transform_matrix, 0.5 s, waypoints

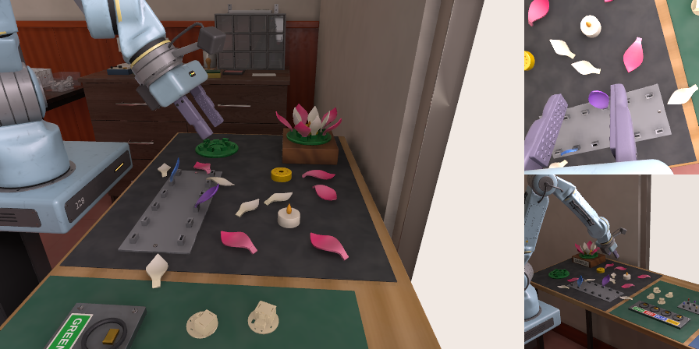R 494 -172 176, 55 -4 -83, -11 -99 -3, 44. Camera 609 -618 324, -6 90 -44, 100 7 0
matrix: 0.826 -0.110 0.552 0.494 -0.107 -0.994 -0.038 -0.172 0.553 -0.027 -0.833 0.176; gripper: 0.044

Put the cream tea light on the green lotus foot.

matrix: 0.555 0.270 0.787 0.619 0.156 -0.963 0.220 -0.169 0.817 0.001 -0.577 0.072
